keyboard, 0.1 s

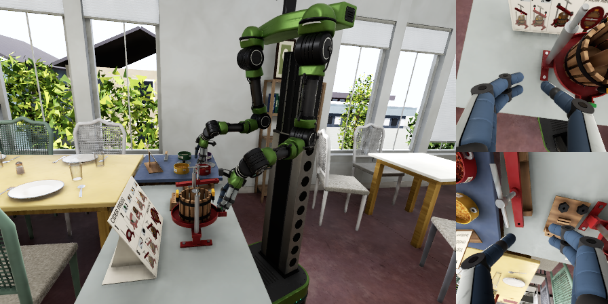R -164 425 1351, -26 96 3, 45 15 -88, 53, tips 0 -36 145, 12 35 147, -12 35 146. L -4 444 827, -47 87 -16, -22 5 97, 27, tips 0 23 145, 12 -22 147, -12 -21 146. Base. Camera 1386, 1 27 96, 100 -5 0

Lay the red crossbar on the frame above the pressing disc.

R> a1 f7 w18 i3 e2 l2
